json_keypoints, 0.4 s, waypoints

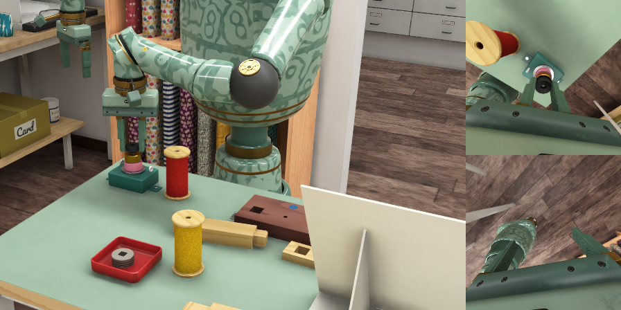R 295 -383 939, 0 0 -100, 0 -100 0, 110. L 395 72 893, 0 0 -100, 78 -63 0, 29. Base. Camera 1044 1181 1432, -59 -70 -40, -77 63 3
{"right": {"points": [295.1, -382.7, 1059.5, 295.0, -317.6, 939.5, 295.0, -447.6, 939.4]}, "left": {"points": [395.3, 71.8, 1013.0, 414.3, 56.7, 893.0, 376.2, 87.6, 893.1]}, "base": [0.0, 0.0, 0.000]}

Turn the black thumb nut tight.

{"right": {"points": [295.1, -382.8, 1059.4, 295.0, -317.7, 939.4, 295.0, -447.7, 939.3]}, "left": {"points": [395.8, 71.5, 1012.7, 398.2, 62.0, 892.7, 393.4, 81.7, 892.7]}, "base": [0.1, -0.1, 0.000]}
